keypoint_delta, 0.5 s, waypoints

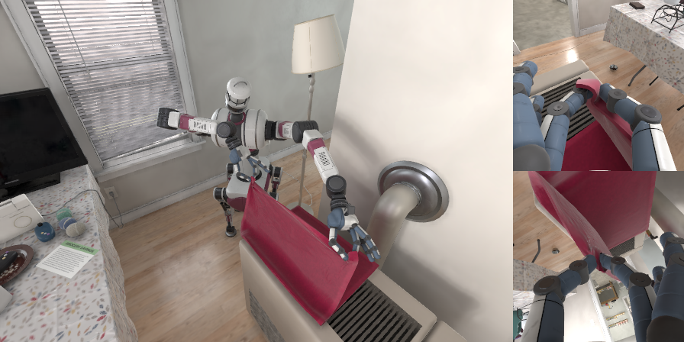R -42 621 838, 43 79 -43, 89 -30 33, 0, tips 0 -10 143, 23 78 145, 0 5 147, -23 78 145. L 263 635 445, -3 40 -92, -100 0 3, 0, tips 0 9 144, 23 -77 145, 0 -4 147, -23 -78 145. Camera 1615, -2 57 82, 100 3 0

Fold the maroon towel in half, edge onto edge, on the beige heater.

R513515509499501501499502503t500527484i500500500m500456464r500500500 L510508506510513506510513508t500471482i500500500m500544464r500500500
